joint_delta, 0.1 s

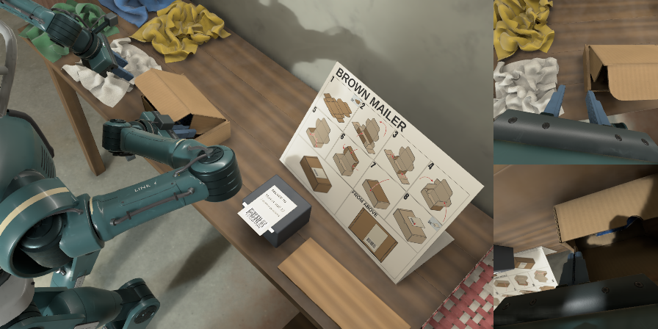R joints 97 25 -113 129 -150 96 120, 462 -85 97, 84 -10 -54, 14 99 3, 2. L joints 110 52 -105 129 70 -70 61, 453 158 142, 52 -11 -85, -33 -94 -8, 40. Torso joints 310. Base. Camera 8 -779 1094, 40 43 -81, 73 -68 0

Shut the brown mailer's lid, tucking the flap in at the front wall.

R499501499500498499501498 L540478522442617478263500 B500500500
